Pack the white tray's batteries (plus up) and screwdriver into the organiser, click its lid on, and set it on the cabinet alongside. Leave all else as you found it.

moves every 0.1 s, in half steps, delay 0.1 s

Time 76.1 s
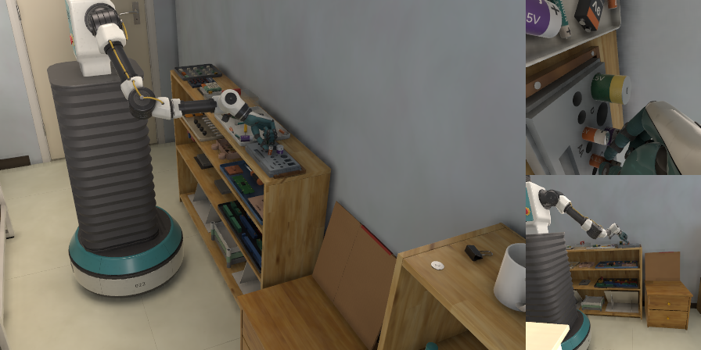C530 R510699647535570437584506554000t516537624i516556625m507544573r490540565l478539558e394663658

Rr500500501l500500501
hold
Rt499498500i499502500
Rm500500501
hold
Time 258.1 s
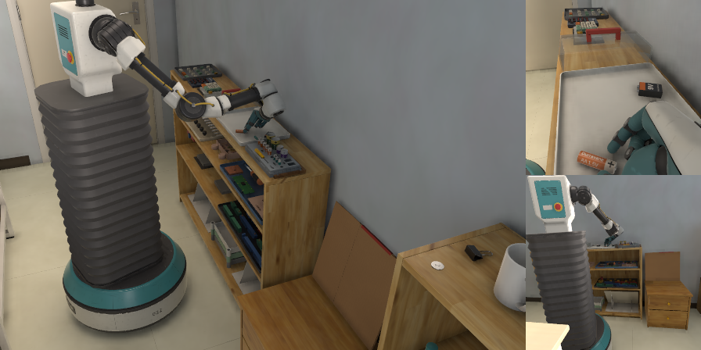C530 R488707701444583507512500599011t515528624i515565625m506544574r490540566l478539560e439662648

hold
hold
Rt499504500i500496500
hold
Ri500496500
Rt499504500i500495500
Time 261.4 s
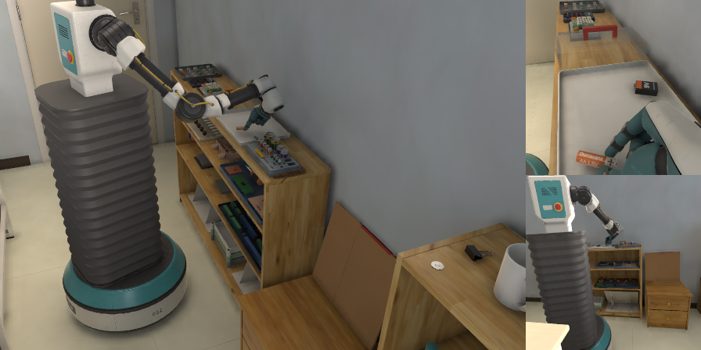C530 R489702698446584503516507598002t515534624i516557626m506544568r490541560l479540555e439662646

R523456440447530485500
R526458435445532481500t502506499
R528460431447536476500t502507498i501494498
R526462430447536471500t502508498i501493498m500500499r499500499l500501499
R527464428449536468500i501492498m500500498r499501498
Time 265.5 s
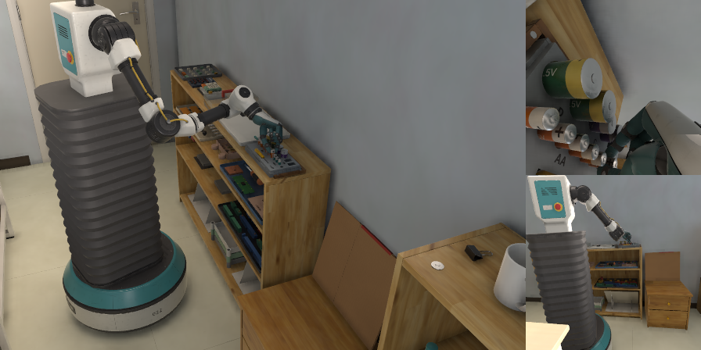C530 R513699642510577437599501517002t517534624i516558626m507544568r490541560l479540554e418670625

Rt500501500i500499500
Rt500499500i500501500
Rt500497500i499503500
Rt500495500i499505500
Rt499495500i499506500m500500502r500500502l500500502
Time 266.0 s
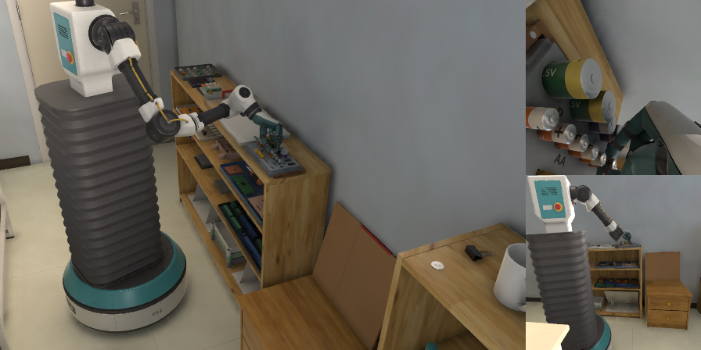C530 R513699642510577437599501517005t516532624i516559626m507544568r490541560l479540554e418670625

Rt499498500l500499504
Rm500500502l500499504
R497494501m500500502r500500502
R497480501m499500502r500500502l500500502
R497462505m499500502r500500502
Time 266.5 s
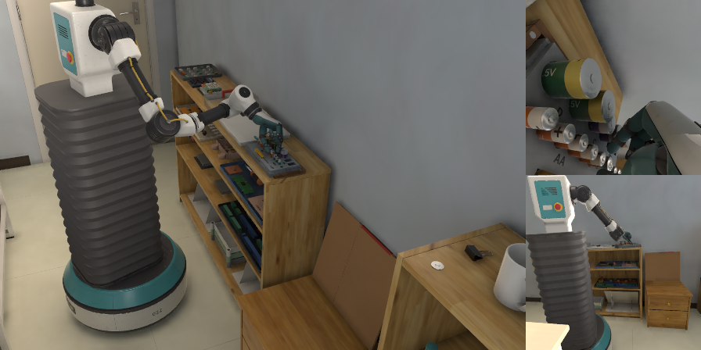C530 R513699641510577437599501517010t516529624i515565626m507544571r490541563l478539558e418670625

R491450527m500500502r500500502
R483450552
R479464563r500499501
R482480558m500499501r500499501
R488492537
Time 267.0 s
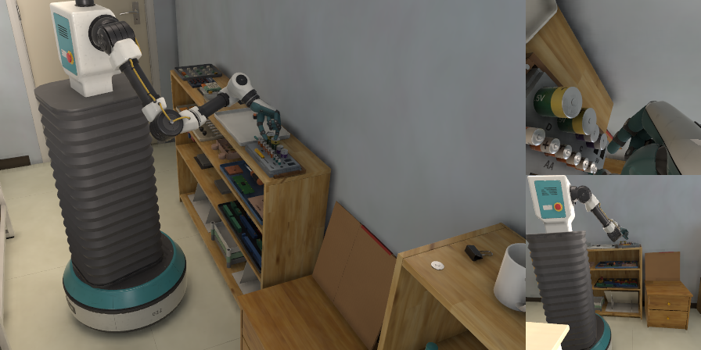C530 R511689650510577437599501517010t516529624i515565626m507544573r490541565l478539560e420672631

hold
hold
R498496499
hold
Rt499499500i500501500
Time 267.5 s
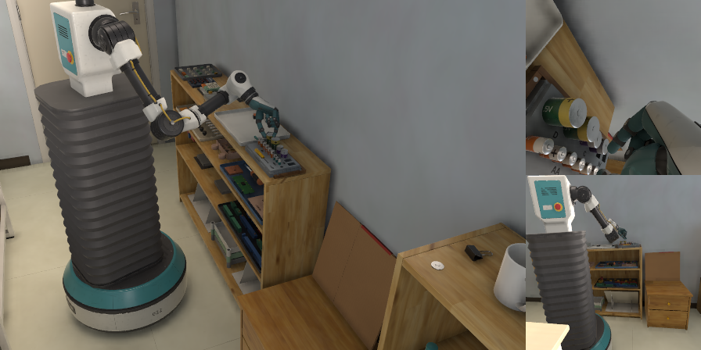C530 R510689653510577437599501517010t516529624i515565626m507543574r490540566l478539560e419675636

Rt499490502i499512502
Rt499476502i499526501
Rt500465499i500535498
Rt500468497i501529496
hold
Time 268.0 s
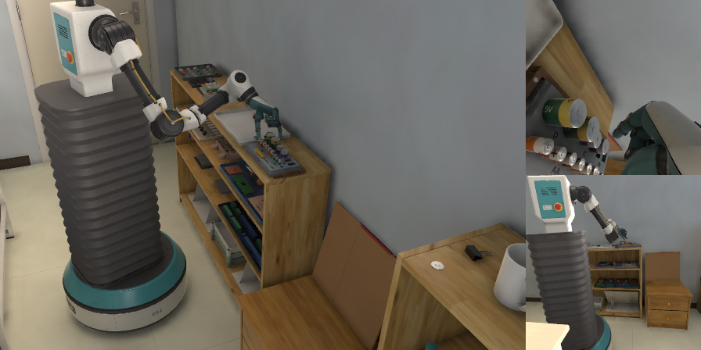C530 R510689653510577437599501517052t515502626i514595626m506543574r490540566l478539560e419675636

hold
hold
hold
R491502522500494500500t501515501i500489502
R484508546501486498500
R470518581503476499500t500514499i500487500
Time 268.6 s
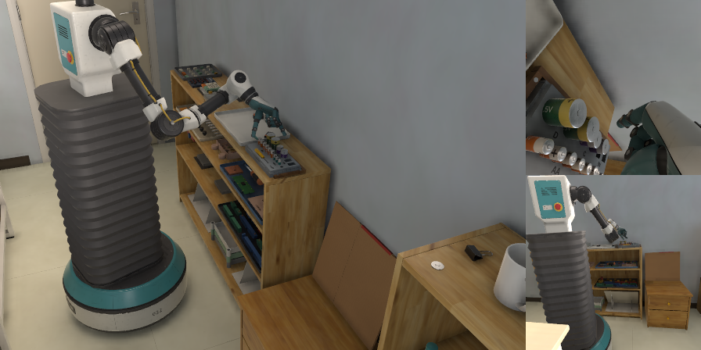C530 R510689654511577437598501518067t515491624i515603624m506543574r490540566l478539560e419675637

R463526605503468499500t500509494i500489493
R458534620504464502500t500511486i500489488
R459538614504464502500t501510484i501488483
R468540587504472502500t501509488i501490488
R478538556502482501500t501512494i501490494
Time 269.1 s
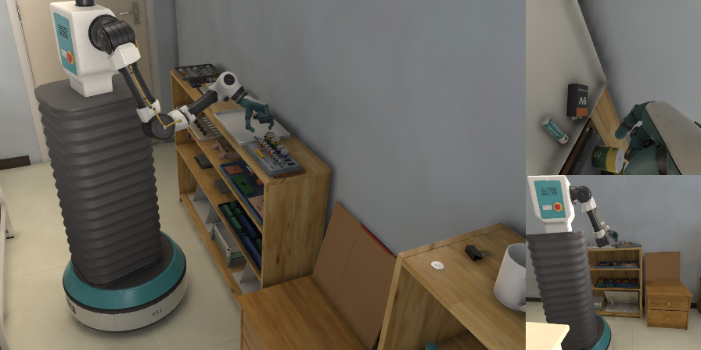C530 R503695676524578442592500539036t516512616i515583617m506543574r490540566l478539560e407684654

R490524524i501490499
R496508509501496498500i500497499
Rt500500499i500499499m500500499r500500499l501500499
Ri501495500m500500501r500500501l501500500
Rt501504500i501496501
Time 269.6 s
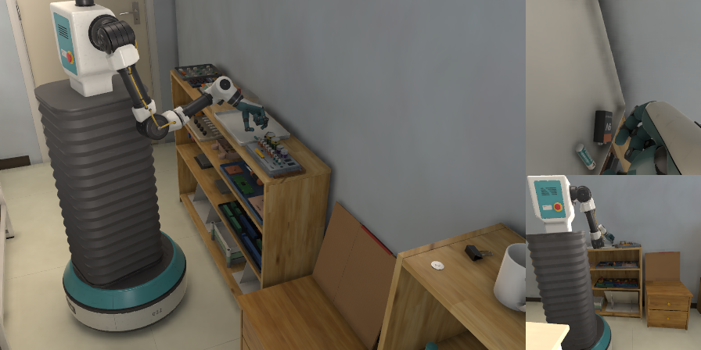C530 R500702686530579446587500549017t517525607i517571607m506543574r490540566l478539560e402686659

Rt500503500i500496500m500500501r500500501
Rt500503500i500498500
Rt500502500
Rt500499500i500498500m500500499r500500499
Rt500501500i500499500r500500499
R498502499i500498499
R498508499t500502500i500501500r500500501
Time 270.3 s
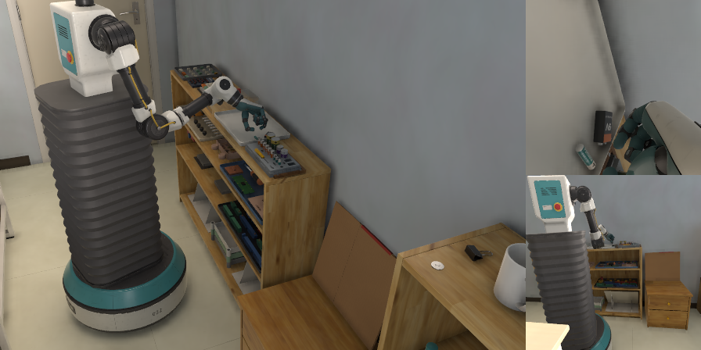C530 R500702686530579447587500549012t517527606i518565608m507543574r490540566l479539560e402686659

R496520500i500501500m500500501
R496530500500498500500i500501500
R496538500
R497538501
R497526501
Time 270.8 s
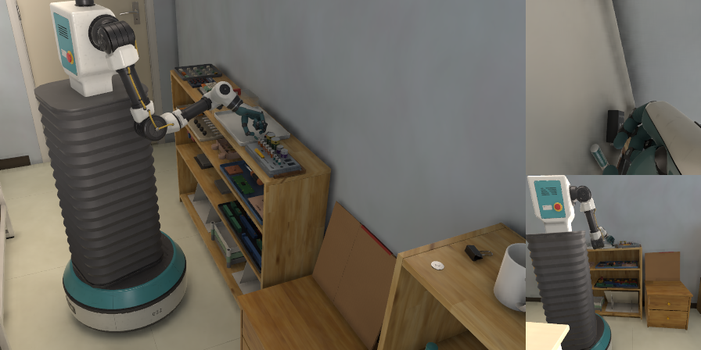C530 R500708685531579447587500550010t517529606i518565607m507543575r490540567l479539560e400686657

hold
R499498502500500500500
R497498501
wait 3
R500500500t501500500
Ri500499501
hold
hold
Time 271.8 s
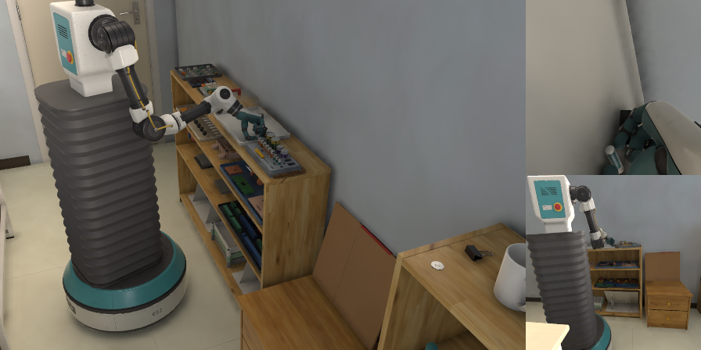C530 R500712686531579447587500550009t517529606i518565607m507543575r490540567l479539560e399686657

Rt500505500i500495500
hold
Ri501495500
Ri500495500
Rt500501500
Rt500497500i500496500
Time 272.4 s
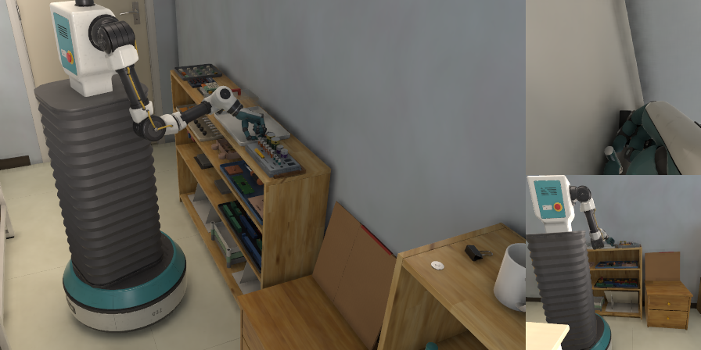C530 R500712686531579447587500550003t517534606i518560607m507543575r490540567l479539560e399686657

Rt500496500i500496500
Ri500496500
Ri500496500
Ri500496500
Rt500503499i500499499m500500499r500500499
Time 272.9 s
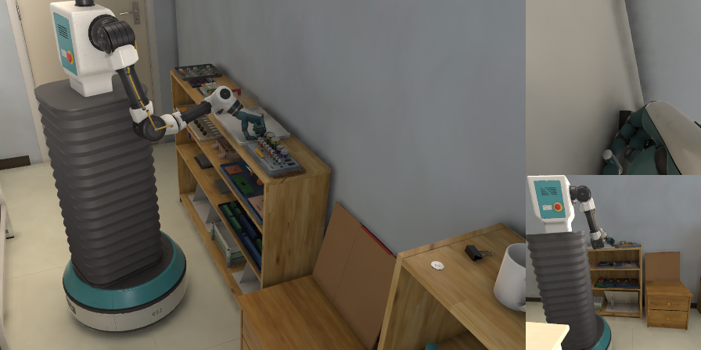C530 R500712686531579447587500550003t517531606i519555607m507543575r490540567l479539560e399686657

Rt501506498i501497498m500500497r500500497l500500498
Rt501509497i501495497
Rt501507497i501494497m500500497r500500497l501500497
R497500501i501492496m500500497r500500497
Rm500500497r500500497l501500497
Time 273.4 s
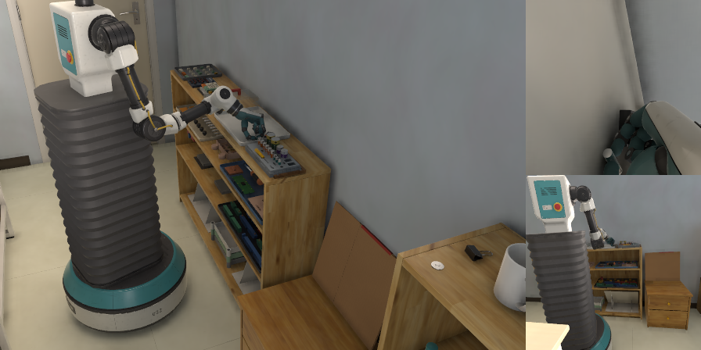C530 R500712685531579447587500550000t518534606i519554607m507543572r490540564l479539558e399686657

R497490501m500500497r500500497
R496476503500498500500
R488464514500488500500t500505497i501493496m500500497r500500497l500500498
R473462536500468500500t499502498i501495497m500500497l500500498
R457474555500452500500i501496498m500500497r500501498l500501498
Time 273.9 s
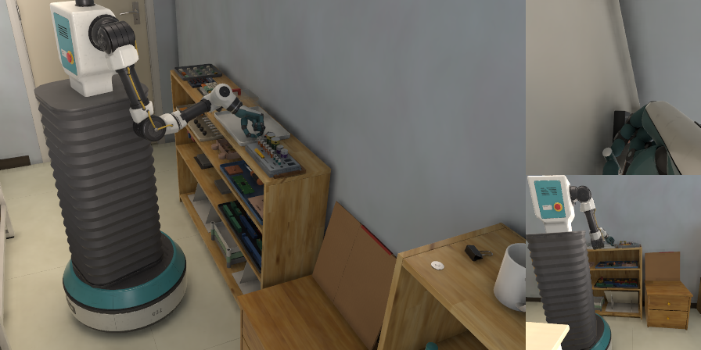C530 R499708686532579448585500552000t518534607i519554608m507543568r491540560l479539554e399686657

R446486567500440500500m500501498
R448500563500444500500i501495497
R457514555500452500500t500503498i501494497m500501499r499501499l500501499
R470524537500466500500t500504497i501493496m500501499
R485530517t500505497r499501499
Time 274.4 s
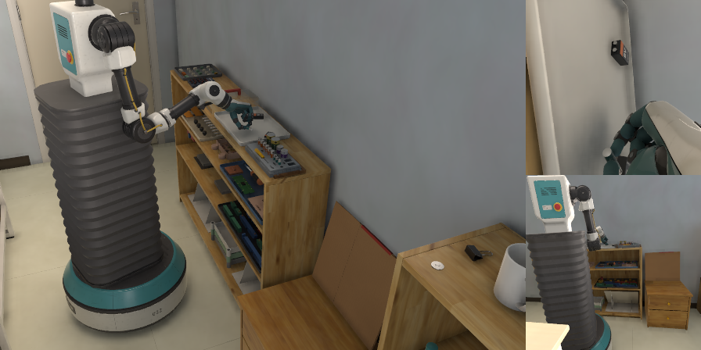C530 R489706701551579465556501583001t518534607i519555608m507544564r491541558l479541552e389688658

R496522504t499502498i501495497r500501499l500501499
R499512502502500501500t499501498
Rm500500501r500501500l500500501
Rm500499501
Rt500502499i501496498r500500501
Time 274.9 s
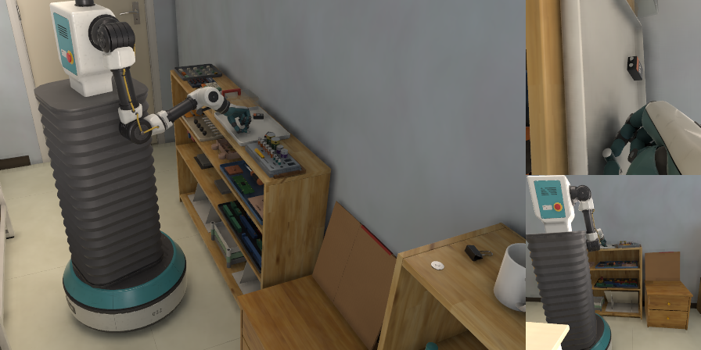C530 R487711703553579469550500587001t517533606i519554608m507545564r490542557l478542551e386689657

hold
hold
hold
R499498502
hold
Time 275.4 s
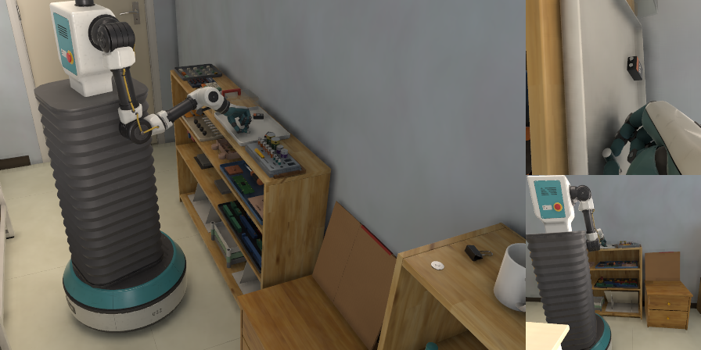C530 R487711703553579469550500587001t518534607i519554608m507544564r490542558l478541552e386689657

hold
Rt500501499m500500501
Ri500499500m500500501
Rt500499500i500501500m500500499
Rt500496501i500503500m500500499
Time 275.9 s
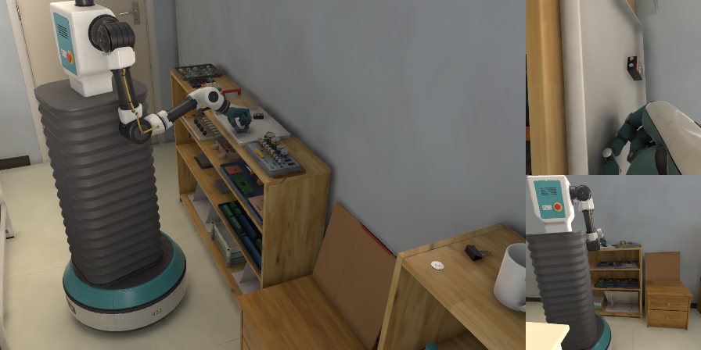C530 R487711703553579469550500587001t518534607i519555608m507544565r490542558l478541552e386689657

Rt500494501i500505499
Rt500492501i499510500m500499505r500500502l500498502
Rt500498499i499508500m500500506l500499504
Ri499505500m500500506r500499506
R499496502t500503499m499500505l500500503
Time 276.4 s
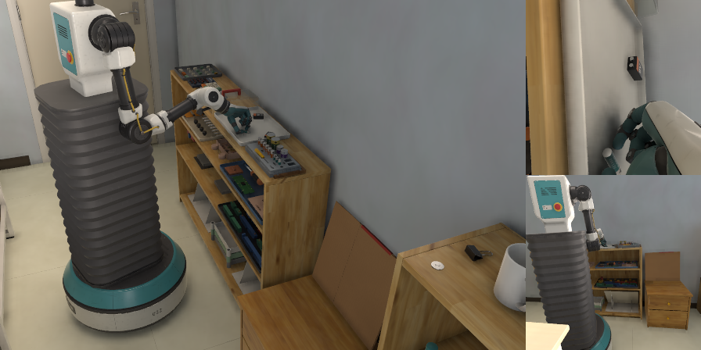C530 R487711703553579469550500587012t518527607i518564608m507544569r490542559l478540555e386689657

R502496501504500506500m499500504r500500503
R503494499510500516500r500500502l500500502
R506494496515498528500m500500502r500500502
R507496495521498538500l501500501
R509498496527498545500
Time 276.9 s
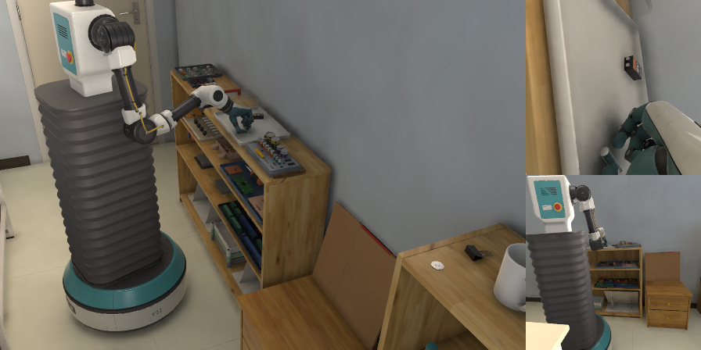C530 R488711703542587476550500587010t518529606i518565608m506543574r490541565l478540558e391688653

R507498495527500549500r500499501l501499501
R507496495528500552500
R507498495528498552500
R507498495529498550500
R507500495529498550500
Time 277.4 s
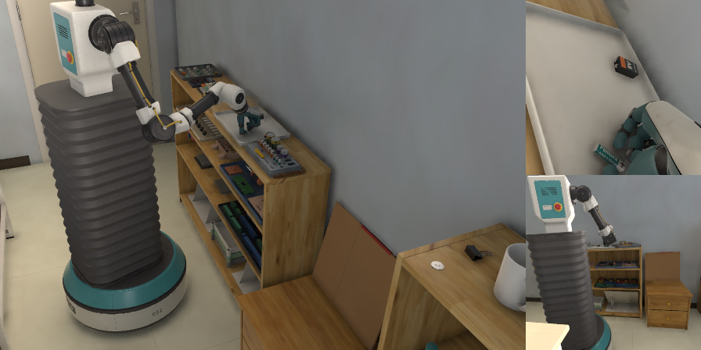C530 R489712702504600497549501587010t518529606i518565608m506543574r490540566l479539559e412679638

R505500494529500550500
R504500496528500547500
R504498497522500540500
R503498499517500529500
R500498500510500516500
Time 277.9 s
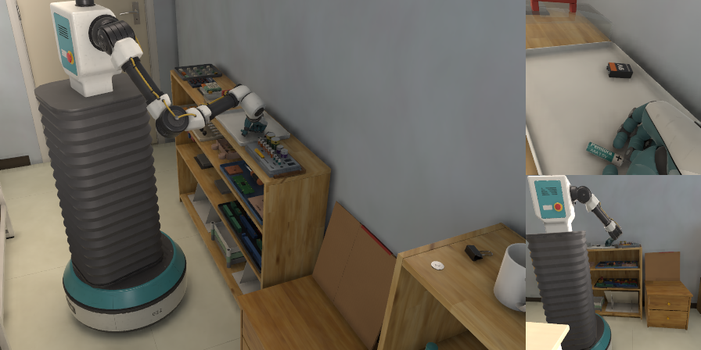C530 R489713701467593518548501588010t518529606i518565608m506543574r490540566l479539559e425669631

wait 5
R497500501
hold
hold
Rt500505500i500495500
hold
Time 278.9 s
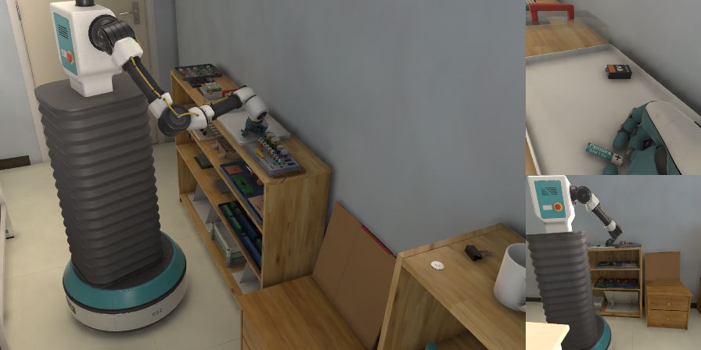C530 R489713701462590521548500588009t518530606i518565608m506543574r490540566l479539559e427668632

Ri500495500
Ri501495500
Ri501495500
Rt500501500i501495500
R497498501t500502500i500498500
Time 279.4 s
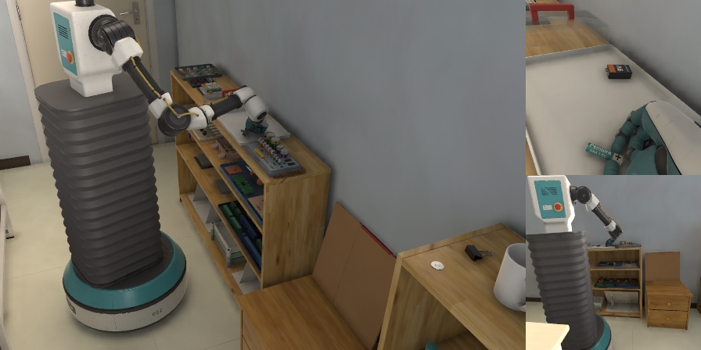C530 R489713701462590521548500588001t518534606i519559608m506543574r490540566l479539559e427668632

Rt500500499i500499499
Rt500503498i500497498m500500497r500501498l500500498
Rt500506496i501494496r500500497
Rt501505498i501495498m500500497l501500497
R497496501t500503499i500497499m500500497r500500497
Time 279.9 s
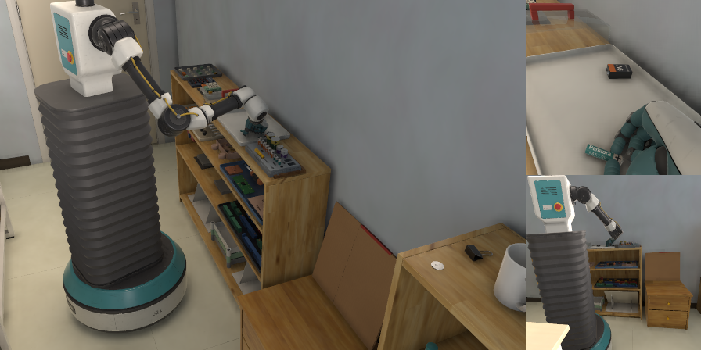C530 R489713701462590521548500588000t518535605i519556607m506543572r490541564l479539558e427668632

R497494501t500502500i500497500m500500497r500500497l501501498
R497492501m500500497r500500497l500500498
R497490501m500500497r500500497l500500498
R497484501t501504498i501496498m500500497l500500498
R497478501
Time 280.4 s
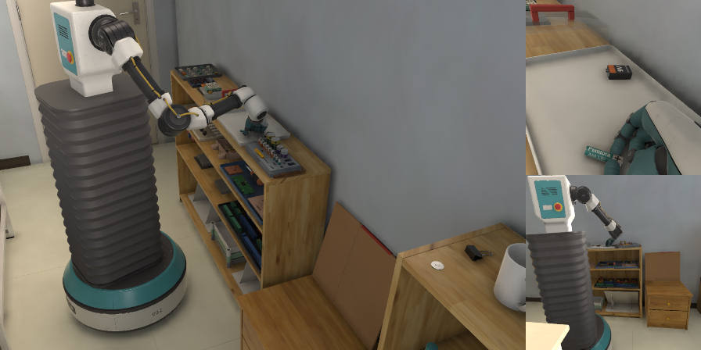C530 R489712701462590521548500588000t518535606i519555608m506544568r490540560l479539555e427668631

R499482502m500501498r499501499l500501499
hold
hold
R497496501t500504499r500502499
hold
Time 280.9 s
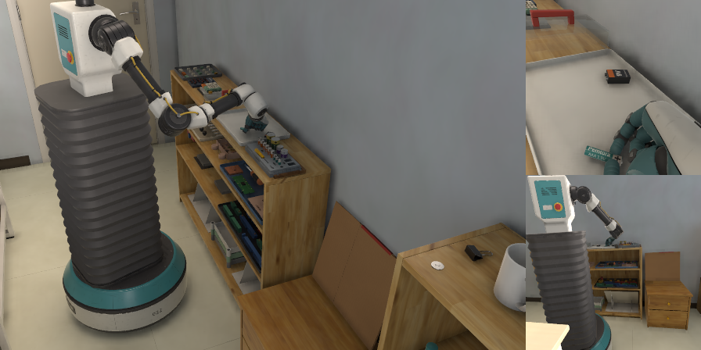C530 R489710701462590521548500588000t518535606i519555608m506545565r490541559l478541553e427667631

R499486497498500499500
R505468494495500497500
R523450476485502495500
R545438451470506492500
R565438428456512489500t501504498
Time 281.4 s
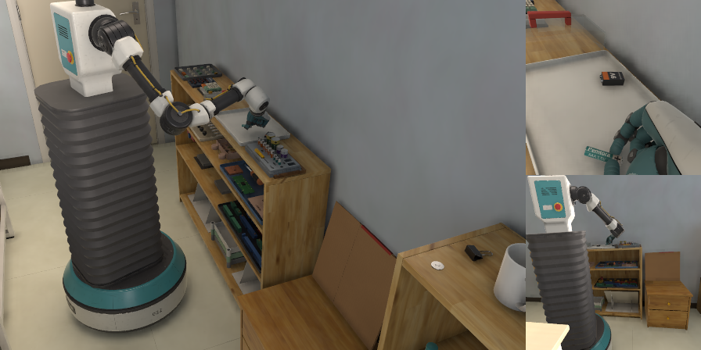C530 R492704698465592515549505587000t518535606i519555608m506545565r490542558l479541553e429665629

R578446412446516487500
R583456401441518484500t501505498l500501499
R582462395438518480500t501505497i501495497m500500499r500500499
R575470390440520477500t501506497i501494497
R567474388442522473500t501507497m500500498r500501498l500500499
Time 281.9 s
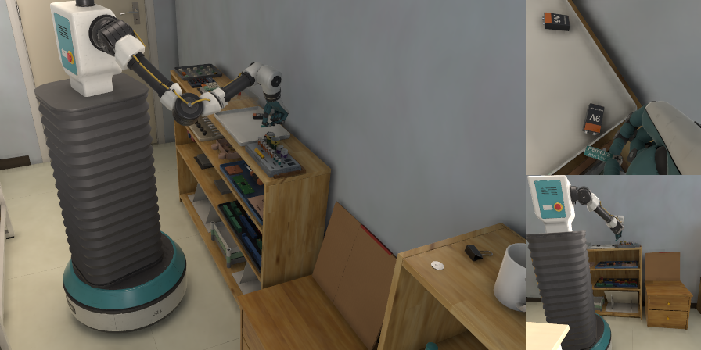C530 R512693674476594477563533570000t518536606i519555608m506545564r490542558l478541552e438659635

R560480380442524469500t501508496i501493496
R551484376445522461500i501492496
R536490370450520453500
R523496366458516445500
R506502377467508445500
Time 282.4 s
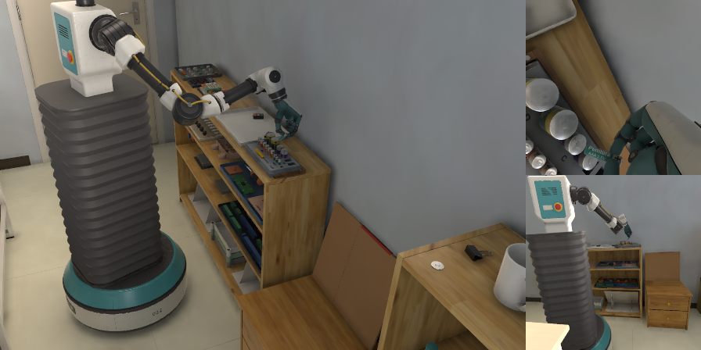C530 R525689643495580441585535540000t518536606i519555608m506545563r490543556l478541551e438659635

R493504398479500449500
R485508419487494455500t500506497i501494497m500501500
R482514437492490462500t500504498i501496498
R480522454496490471500m500500501r500499501
R485532472500492482500m500499502l501500501
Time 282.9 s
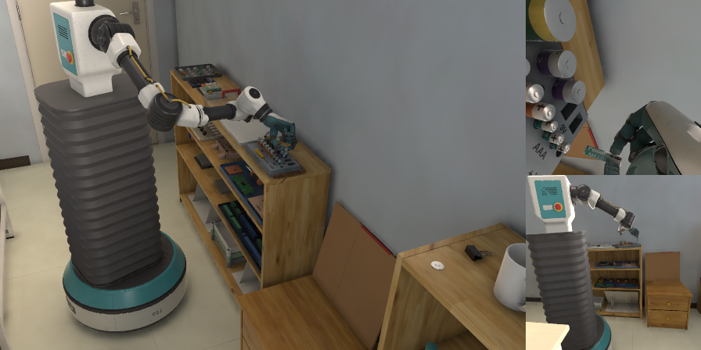C530 R525691621524568431592506539000t518536606i519555608m506545563r490543556l478541551e425648604

R489534486500496491500
R496524496
hold
hold
R497496501500500500500
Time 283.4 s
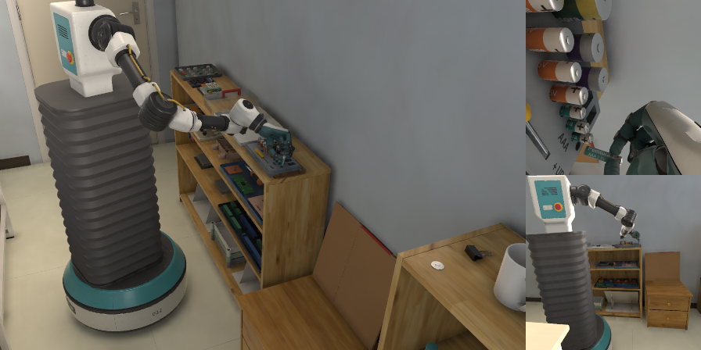C530 R524697618530566431591501541000t518535606i519555608m506544565r490542557l479541552e421646599

hold
hold
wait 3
R500494500
hold
hold
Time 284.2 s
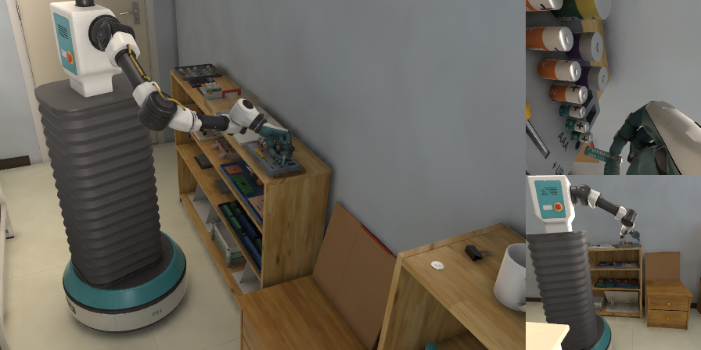C530 R524697618530566431591501541000t518535606i519555608m506544565r490542557l479541552e421645599

hold
R496500507504502493500
R494504513506502487500
R493508510506502487500
R496508504
R499506502
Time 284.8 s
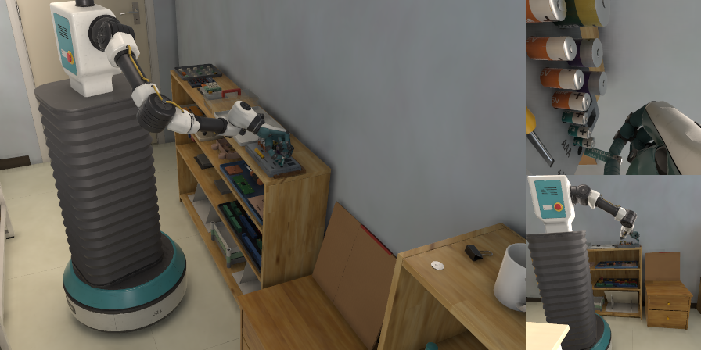C530 R523698619534566433591494540000t518535606i519555608m506544565r490542557l479541552e419647599

R499504502
R500500500
R501498498498500499500
R500498500490500497500
R497500505483500494500
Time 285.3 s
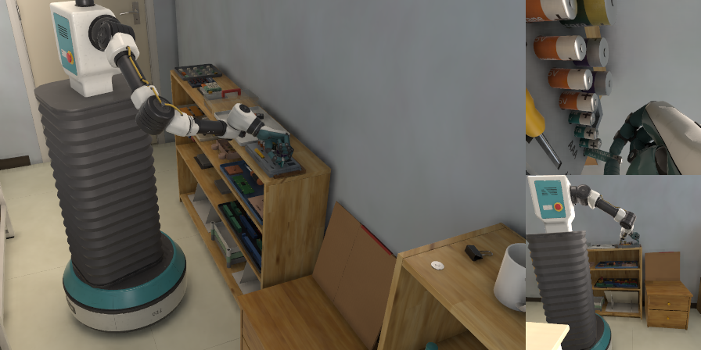C530 R523699619534566433591493540000t518535606i519555608m506544565r490542557l479541552e418649600

R496502509486500493500
R495504511495500497500
hold
hold
hold
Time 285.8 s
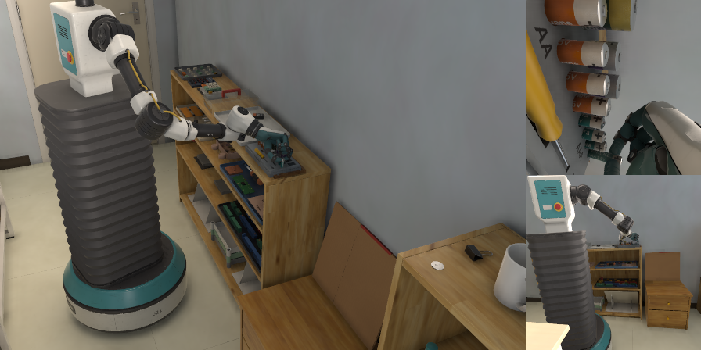C530 R523700620536560428591494540000t518535606i519555608m506544565r490542557l479541552e416656604

R497502505505500503500
R496506509511500505500
R496514507512500504500
R498516504510500503500
R497514501505500503500
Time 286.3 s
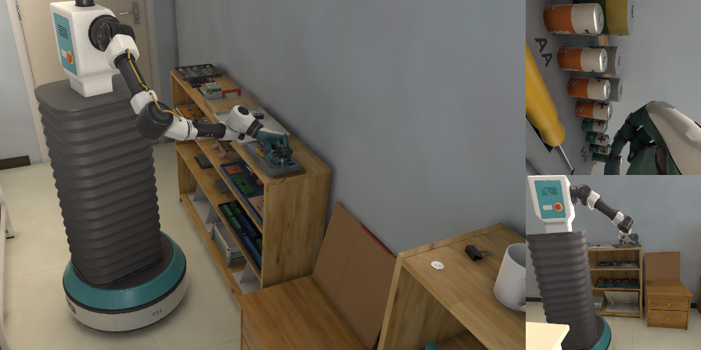C530 R522702621535564432591494540000t517535606i519555608m506544565r490542557l479541552e416655604

hold
hold
hold
Rt501503499i500497498r500500501
Rt500501500i500499500r500500501
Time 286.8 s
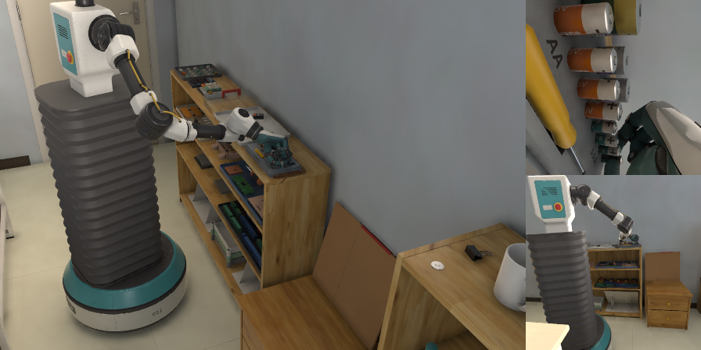C530 R522704621534566433592494540000t517535606i519555608m506544565r490542557l479541552e416656604

Rt500499500i500501500r500500499
Rt500497500i500503500r500500499
R499496502t500494500i500505500
Ri499507499m500499504r500499504l500498502
Rt500498500m500500506l501498503
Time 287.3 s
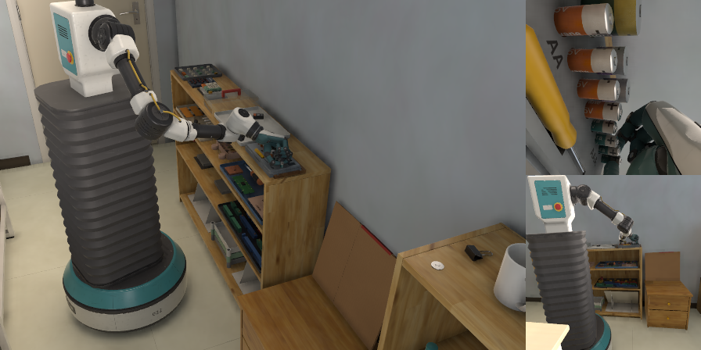C530 R522704621534566433591494540002t517534606i519557608m506544565r490542557l479541552e416656604

Rt500501500m500500506l500498505
R499494502m500500506r500498504l500500504
R499478502m500500502l500500503
R497460505m500500502r500499503
R493448528m500500502r500500502l500500502
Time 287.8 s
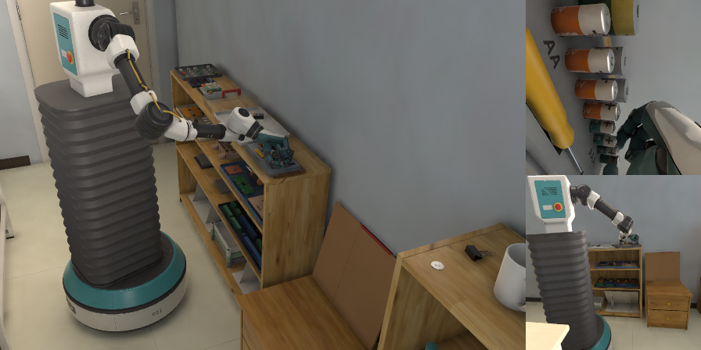C530 R522703621534566433592494540007t518531607i518563608m506543573r490540563l478539558e416655603

R489452553m500500502
R487466565r500501502
R487480561
R492490538
hold
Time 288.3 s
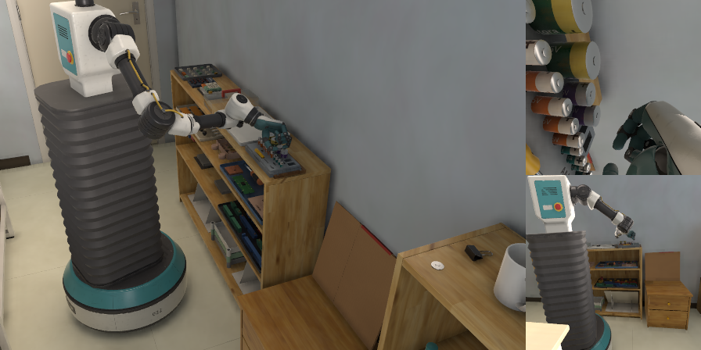C530 R520694631534566433591493540007t518531607i518563608m506543574r490540566l478539560e418657606

hold
hold
R497498501
hold
hold
